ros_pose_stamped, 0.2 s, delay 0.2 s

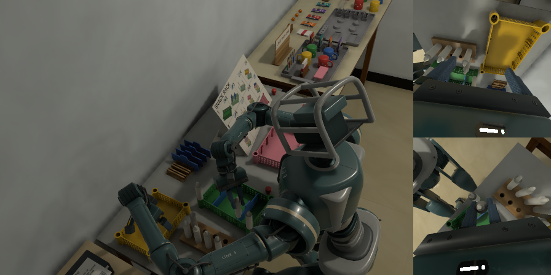R 266 118 177, -42 31 -85, 58 81 1, 23. L 478 316 197, -3 -26 -97, 100 -8 -1, 110. Base. Camera -150 789 1291, 43 -57 -70, -85 -52 -10
right_pose: {position: {x: 0.2658, y: 0.1175, z: 0.1773}, orientation: {x: -0.293, y: -0.916, z: -0.087, w: 0.258}}
right_gripper: {position: 0.0227}
left_pose: {position: {x: 0.4776, y: 0.3164, z: 0.1970}, orientation: {x: 0.727, y: 0.674, z: -0.099, w: 0.086}}
left_gripper: {position: 0.1100}
base: {forward: 0.0000, left: 0.0000, turn_left: 0.000}

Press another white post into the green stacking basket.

right_pose: {position: {x: 0.2456, y: 0.0197, z: 0.1664}, orientation: {x: -0.229, y: -0.934, z: -0.062, w: 0.266}}
right_gripper: {position: 0.0000}
left_pose: {position: {x: 0.4776, y: 0.3163, z: 0.1970}, orientation: {x: 0.727, y: 0.674, z: -0.098, w: 0.086}}
base: {forward: -0.0001, left: 0.0000, turn_left: 0.000}
